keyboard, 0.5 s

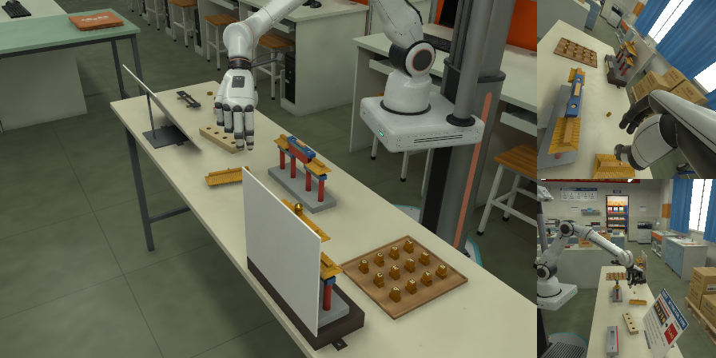R -76 634 1267, 0 100 -4, -8 -4 -100, 33, tips 22 39 177, 34 94 178, 9 94 178, -14 57 94, -31 56 85. Base. Camera 781, -1 52 86, 100 2 0

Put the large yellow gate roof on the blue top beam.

> a46 f39 w13 k1 q18
